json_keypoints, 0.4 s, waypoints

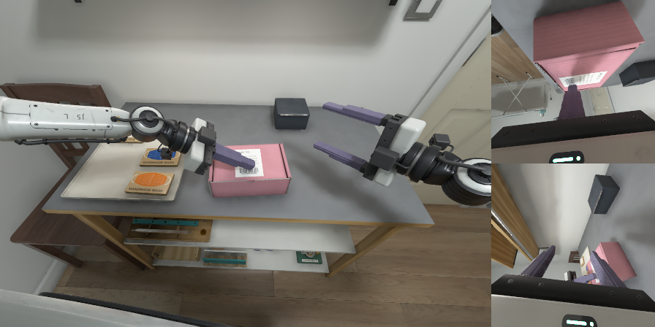R 540 -115 205, 62 77 -17, -21 -4 -98, 90. L 487 56 101, 20 -80 -57, 97 22 4, 0. Base. Camera 147 12 501, 65 10 -76, 16 -99 0
{"right": {"points": [465.7, -207.2, 224.8, 551.5, -112.8, 258.5, 528.8, -117.5, 151.4]}, "left": {"points": [463.2, 151.9, 169.5, 497.1, 58.4, 101.6, 477.6, 54.0, 100.8]}, "base": [0.0, 0.0, 0.000]}

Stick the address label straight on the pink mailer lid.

{"right": {"points": [466.1, -207.3, 224.5, 551.6, -112.8, 258.5, 528.8, -117.2, 151.4]}, "left": {"points": [462.3, 152.0, 161.0, 495.8, 58.3, 93.1, 476.3, 54.0, 92.4]}}
